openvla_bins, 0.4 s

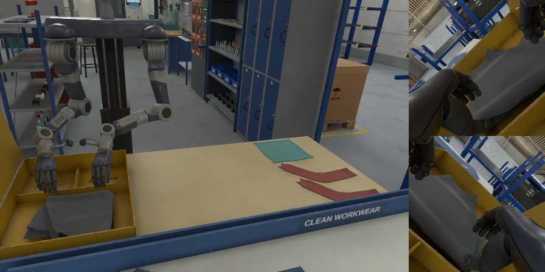R -616 212 1221, 9 99 8, 45 3 -89, 40, tips 15 19 124, 21 75 125, 4 75 125, -12 75 122, -28 77 109. L -444 199 1268, 3 100 6, -7 -6 100, 40, tips 15 -19 124, 21 -74 125, 4 -74 125, -12 -75 122, -27 -77 109. Base. Camera 809, 4 -91 -41

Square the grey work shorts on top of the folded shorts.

125 93 126 142 127 133 107 128 128 128 128 128 128 128 128 128 128 128 128 128 128 128 125 93 126 144 127 133 106 128 128 128 128 128 128 128 128 128 128 128 128 128 128 128 128 128 128
